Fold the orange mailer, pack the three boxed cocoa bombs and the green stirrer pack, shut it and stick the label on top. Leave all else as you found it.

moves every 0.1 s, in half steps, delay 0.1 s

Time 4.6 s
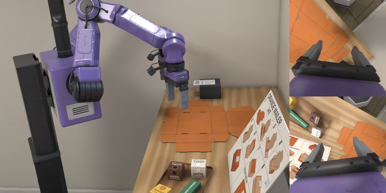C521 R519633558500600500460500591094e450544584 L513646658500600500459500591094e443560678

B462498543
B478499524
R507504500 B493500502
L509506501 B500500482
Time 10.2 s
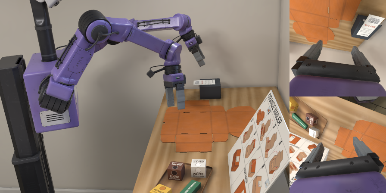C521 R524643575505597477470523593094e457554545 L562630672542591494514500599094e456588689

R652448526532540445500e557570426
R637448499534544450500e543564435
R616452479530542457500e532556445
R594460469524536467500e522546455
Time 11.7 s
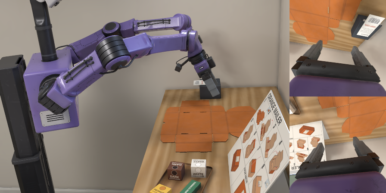C521 R559630575542591494514500599094e471572526 L562630672542591494515500599094e456588689

R500532500e500532500 L500532500e499532502
R500548500e500544500 L500548500e498544503
R500562500e500552500 L500562500e500552504
R500562500e500554500 L500562500e498552503
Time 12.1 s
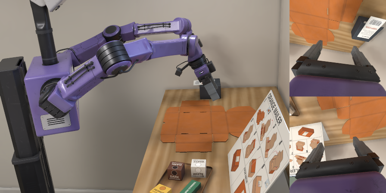C521 R559636575542591494514500599094e471576526 L562636672542591494515500599094e456592689

R500558500e500554500 L500556500e499552502
R498552499e500552500 L500552500e499552502
R498548499e500552500 L499548502e499550502
R498550499e500550500 L499550502e499550502
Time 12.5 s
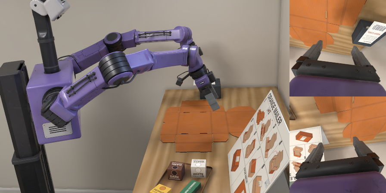C521 R559647575542591494514500599094e471587526 L562647672542591494514500599094e456603690

R500548500e500550500 L500546500e500550500
R500550500e499550502 L500548500e500550500
R500548500e499552502 L500548500e500550500
R500550500e499552502 L500550500e500552500
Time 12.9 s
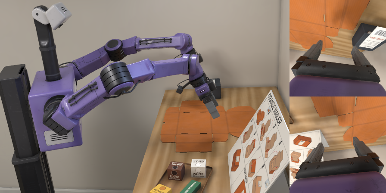C521 R559655575542591494514500599094e471595526 L562655672542591494515500599094e456611690

R500550500e500552500 L500552500e500552500
R500550500e500552500 L500550500e500550500
R500548500e500550500 L500548500e500550500
R500538500e497548501 L500538500e499546497
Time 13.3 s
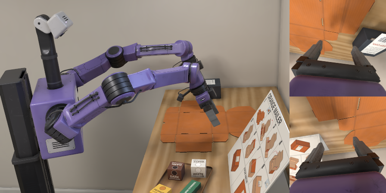C521 R559664575542591494514500599094e471604526 L562663672542591494515500599094e456620690

R500524500e497536501 L500524500e499534497
hold
hold
hold
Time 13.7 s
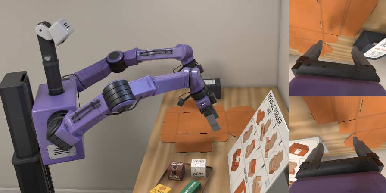C521 R560666575542591494514500599094e471608526 L562666672542591494514500599094e456624689

L498502499
hold
hold
R500546496500500500460 L533520507496500479460
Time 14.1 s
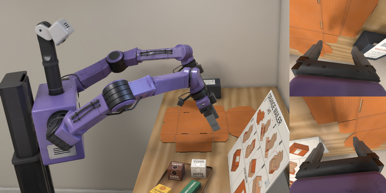C521 R560667575542591494514500599094e471608526 L562667672542591494515500599094e456624689

R502588492500500500460 L563542511494500462460
R502616492500500500460e519534495 L577570515492500454460
R505608496500500500460e520536498 L569584512494500462460
R501576498500500500460e514528499 L543584509496500475460
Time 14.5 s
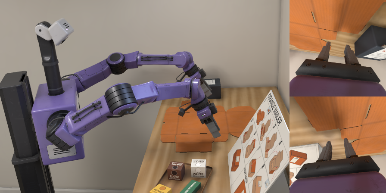C521 R560682574542591494514500599014e474613526 L572676674559580491514500599018e456629693

R498546499 L521572503498500487482
R497526501 L506552501
R497516501 L500536500
L500526500
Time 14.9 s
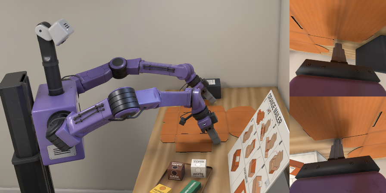C521 R560687574543590494515500599000e475615526 L574685675563577491514500599000e457634694

R500516500501500503500 L503520499
L503514499
hold
hold
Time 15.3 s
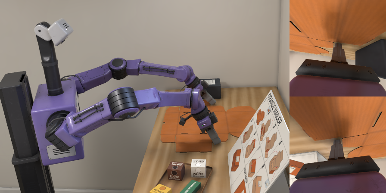C521 R560687574543590494515500599000e475615526 L574686675564576491514500599000e457635694

R499508502 L503506499
R497500501 L500500500
R490500506 L492500498
R482502511 L481500496
R485502510499494502500 L464500498500494500500
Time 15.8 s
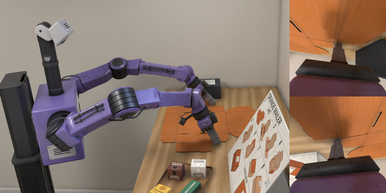C521 R560687574542591494515500599000e474614526 L574686675564577491514500599000e457633695

R493502508499486502500 L449500500500488500500e470452536
R503502502499478502500 L431500504500478500500e460434537
R511502502502472501500 L415502504499472502500e452420530
R515502502502466501500 L398504501499466502500e446406517
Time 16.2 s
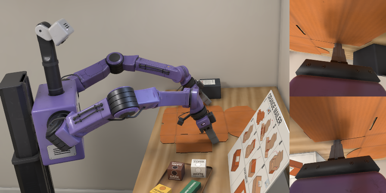C521 R558687575542591496509501600000e474614525 L567686675565576495509500600000e453627699

R518502506503464499500 L385504498499464502500e444402505
R516502509500464500500 L385504496499464502500e446408494
R514502512501466498500 L390504494499466502500e451422485
R513502514501470498500 L407504492499470502500e462438482
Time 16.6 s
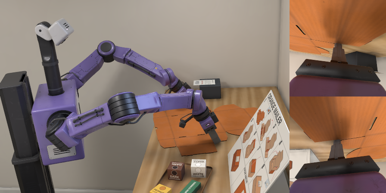C521 R560687575541591504489500599000e475618521 L549686675565576507489500599000e443611701

R509502512501476498500 L425504494499476502500e471456483
R514500508501484498500 L459502499499484502500
R517496503 L487498506
R519484499 L506488510
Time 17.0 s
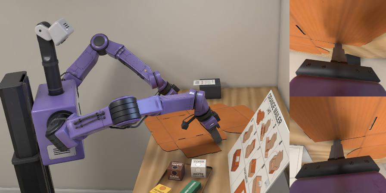C521 R562687577541591511474500597000e476621521 L536686674563576517474500596000e437602699

R517468503500498500524 L514470508499500502516
R516442521501490498500 L527444502497500505500
R516424548502482497531e507494527 L548426498494500506533
R526438591504474493500 L587444493491500508500e544540488
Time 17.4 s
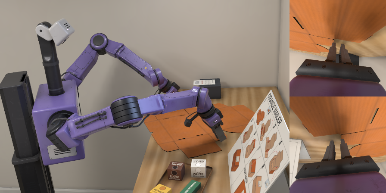C521 R565681579541591512471500596036e476620523 L539681675561577517473501596030e437602699

R536470629504468493514 L623476491490500510516e578574469
R544498655504466493500 L642504490490502510500e599600449
R547510662504466493510 L642514490491502508509e601614429
R544516655504470493500 L620514489492502507500
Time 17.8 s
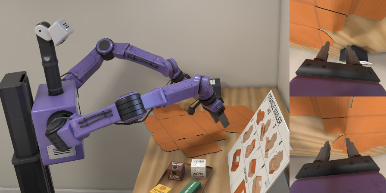C521 R571676599541589521454499589060e482625541 L558676674556582512473504596060e451616692

R535524638505474491500 L592510489494500503500
R524544597 L557506494496500502500
R513558554
R505556519
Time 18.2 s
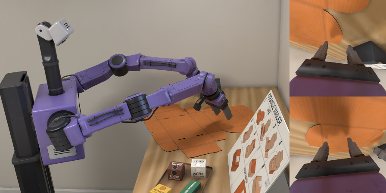C521 R577681620540587529442499582060e483635561 L573678673554584509473507596060e460630680

R502542504
R500530500
R500528500 L500500500
R500528500499498502500
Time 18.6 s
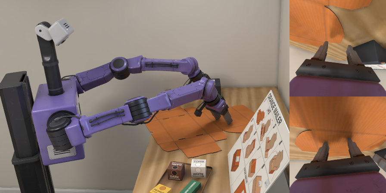C521 R577686622541586529442500582060e484637561 L573677672554584509473507596060e461630680

hold
hold
hold
hold
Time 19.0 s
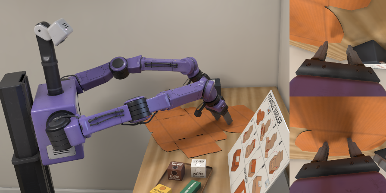C521 R577686622542586530442500582060e484637561 L573677672554584509473507596060e460630680

hold
L507506500
L509508501
hold
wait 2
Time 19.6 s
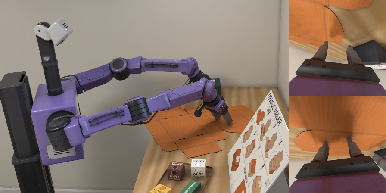C521 R577686622542586530442500582060e484637561 L573678672554584509473507596060e461631679

L507524495
L508544491500502500500
L509554489
L509550489
L510534487
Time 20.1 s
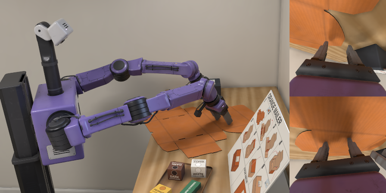C521 R577686622542586530442500582060e484637561 L574683671554583508474507596060e462634679

L508522482
R500528504 L511512474
R499528506 L512506468
R498528508 L513506470
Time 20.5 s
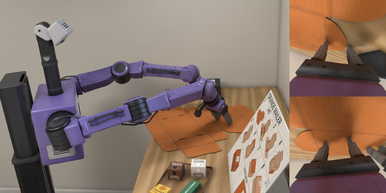C521 R577686622542586529442500582060e484637561 L574686669555583509474507596061e462635677

L510504476
L508496479494502499500
L508484479488502497500
L509472477483502497506
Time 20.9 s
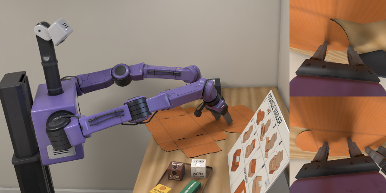C521 R577686622542586529442500582060e484637561 L575686668554583510473505596064e463636674

L509468477483502497500
L504474493
L498488511489502498500
L497518521
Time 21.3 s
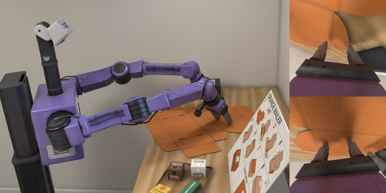C521 R577686622542586529442500582060e484637561 L575680667556583505474511596062e462633676

L498544520
L502542504496500500500
R498528508 L507524488489500498500
L508496482478500494500
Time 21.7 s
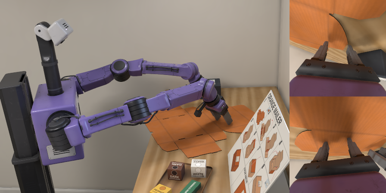C521 R577686622542586529442500582060e484637561 L574684669556583502475514596060e461633680

L506478485466500492500e490496545
L507468483456502488500
R498528508 L509464477451502488500
R500528504 L510466476450502487500
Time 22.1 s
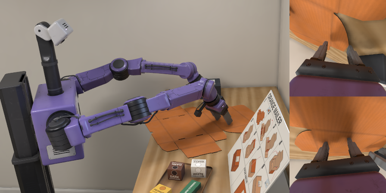C521 R577686622542586529442500582060e484638562 L575682668559580491475529592063e460633686

R499528502 L511470474449502489500
L511478474450502490500
L509482480455502490500
L507488488468500491500
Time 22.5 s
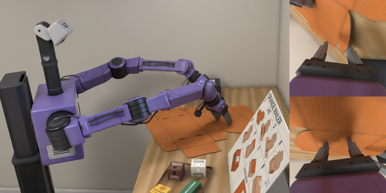C521 R577686622542586529442500582059e484637561 L575675665565569468479557579061e457635695

L506494494
L504500498494500499500
R500528500 L505502499
hold
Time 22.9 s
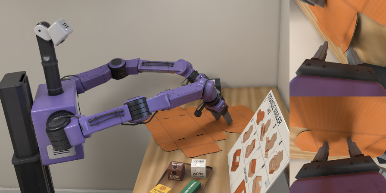C521 R577686622542586530442500582059e484637561 L576674664567563461481566573061e456636697

hold
hold
L508514493496504502500
L514528487494508506480
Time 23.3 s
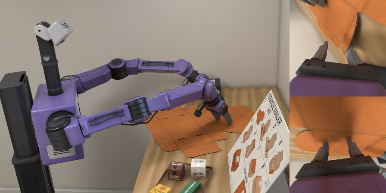C521 R577686622542586530442500582059e484637561 L576674664567563461481566573061e456636697

L515546483495512509500
L513560482496512511474
L507560492500512512500
R500524500 L502550501503510511485
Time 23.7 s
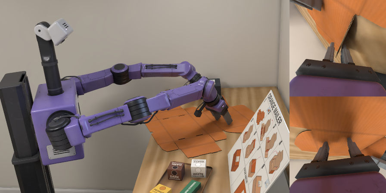C521 R577686622542586529442500582059e484637561 L577681662561566455482566573024e460643689

R500506500 L499534506504506509500
R497486501
R477474491500502500500
R454468480501504498500e500440412
